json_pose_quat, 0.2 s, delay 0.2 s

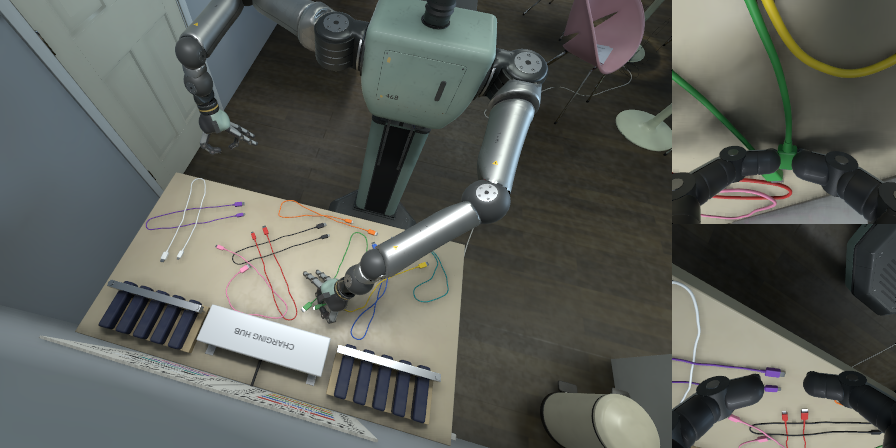R 265 -561 136, 19 16 -97, -64 77 0, 25, tips 0 -22 129, 23 102 129, 0 20 131, -23 99 132. L 652 -111 9, 19 -39 -90, 83 55 -6, 7, tips 0 14 129, 23 -102 130, 0 -10 130, -23 -103 128. Base. Camera 858 -48 966, -46 -8 -89, -26 96 5
{"right": {"position": [0.265, -0.561, 0.136], "rotation": [0.118, -0.340, 0.932, 0.042], "gripper": 0.025, "thumb": [0.000, -0.022, 0.129], "index": [0.023, 0.102, 0.129], "middle": [0.000, 0.020, 0.131], "ring": [-0.023, 0.099, 0.132]}, "left": {"position": [0.652, -0.111, 0.009], "rotation": [0.180, 0.455, 0.862, -0.132], "gripper": 0.007, "thumb": [0.000, 0.014, 0.129], "index": [0.023, -0.102, 0.130], "middle": [0.000, -0.010, 0.130], "ring": [-0.023, -0.103, 0.128]}, "base": [0.000, 0.000, 0.000]}

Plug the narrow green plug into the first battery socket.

{"right": {"gripper": 0.024, "index": [0.023, 0.103, 0.129], "ring": [-0.023, 0.103, 0.129]}, "left": {"position": [0.653, -0.110, 0.068], "rotation": [0.182, 0.440, 0.870, -0.129], "gripper": 0.000, "thumb": [0.000, -0.004, 0.116], "index": [0.023, -0.103, 0.129], "middle": [0.000, 0.017, 0.109]}}
